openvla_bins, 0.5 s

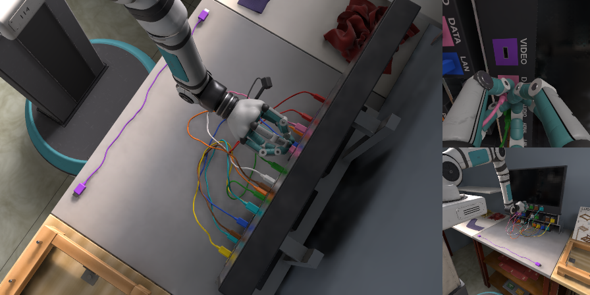R 151 -5 1065, 84 55 2, -38 61 -70, 6, tips 0 -18 144, -2 -4 134, 7 3 140, -4 7 140, -16 3 141. Base. Camera 1274, 1 -22 -98

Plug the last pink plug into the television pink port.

129 130 128 128 128 128 0 128 128 128 128 128 128 128 128 128 128 128 128 128 126 129 128 128 128
